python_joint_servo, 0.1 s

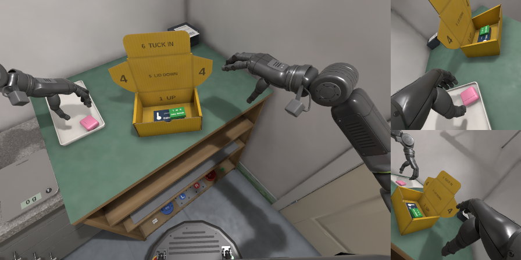R joints 34 48 -22 120 68 -48 -4, 492 -151 1017, 40 41 -82, 57 59 57, 96, tips 15 -12 123, 21 106 124, 4 106 125, -12 107 122, -28 104 102. L joints 49 67 -41 93 90 -64 -26, 496 360 924, -1 0 -100, -76 65 1, 57, tips 15 -11 124, 21 -83 126, 4 -83 126, -13 -83 122, -28 -85 109. Torso joints 283. Base. Head -2 52. Camera 89 -15 1364, 58 -1 -82, -4 -100 -1
right.servo_j([0.585, 0.835, -0.389, 2.093, 1.188, -0.833, -0.072])
right.gripper.move(0.096)
right.move_thumb(0.015, -0.012, 0.123)
right.move_index(0.021, 0.106, 0.124)
right.move_middle(0.004, 0.106, 0.125)
right.move_ring(-0.012, 0.107, 0.122)
right.move_little(-0.028, 0.104, 0.102)
left.servo_j([0.852, 1.172, -0.709, 1.616, 1.575, -1.125, -0.447])
left.gripper.move(0.057)
left.move_thumb(0.015, -0.011, 0.124)
left.move_index(0.021, -0.083, 0.126)
left.move_middle(0.004, -0.083, 0.126)
left.move_ring(-0.013, -0.083, 0.122)
left.move_little(-0.028, -0.085, 0.109)
torso.move(0.283)
base.move(0.000, 0.000, 0.000)
head.move(-0.036, 0.909)

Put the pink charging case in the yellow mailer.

right.move_middle(0.004, 0.107, 0.125)
right.move_ring(-0.012, 0.107, 0.121)
right.move_little(-0.028, 0.104, 0.103)
left.servo_j([0.826, 1.168, -0.714, 1.611, 1.569, -1.097, -0.458])
left.move_thumb(0.015, -0.010, 0.125)
